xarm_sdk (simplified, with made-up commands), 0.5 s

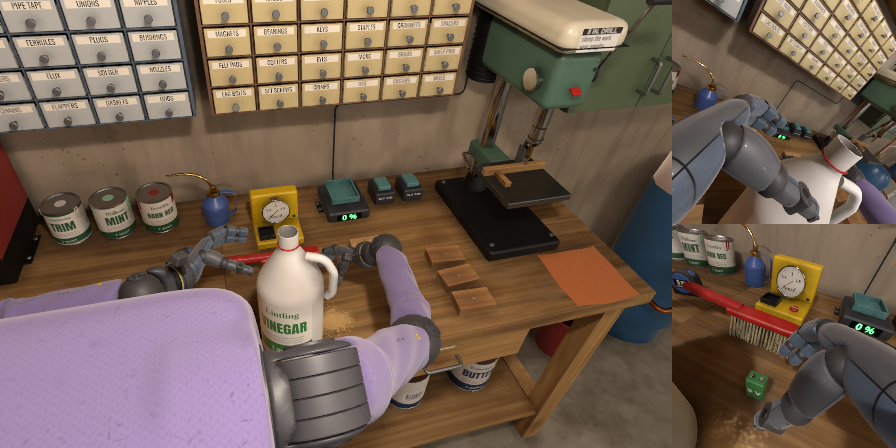R 552 -412 76, -4 49 -87, 100 6 -1, 66, tips 16 -1 106, 26 81 107, 7 81 107. L 433 -204 307, 1 -96 -27, -100 -1 0, 83, tips 17 11 104, 26 -92 107, 7 -92 107. Camera -219 -194 918, 73 -22 -64, -26 -97 4
right.set_servo_cartesian([551.9, -411.8, 75.8, -179.1, -29.7, 93.0])
right.set_gripper_position(677)
right.move_thumb(16.4, -0.7, 105.6)
right.move_index(26.3, 80.7, 106.8)
right.move_middle(7.2, 80.7, 106.8)
left.set_servo_cartesian([432.8, -204.0, 307.2, 179.2, -74.6, -88.7])
left.set_gripper_position(850)
left.move_thumb(16.8, 10.8, 104.2)
left.move_index(26.3, -91.8, 106.6)
left.move_middle(7.2, -91.8, 106.6)

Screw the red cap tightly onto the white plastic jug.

right.set_servo_cartesian([556.5, -382.1, 36.8, -179.0, -29.4, 93.8])
right.set_gripper_position(305)
right.move_thumb(16.5, 18.0, 105.8)
right.move_index(26.3, 60.1, 106.9)
right.move_middle(7.2, 60.1, 106.9)
left.set_servo_cartesian([432.6, -204.1, 307.2, 179.2, -74.6, -88.8])
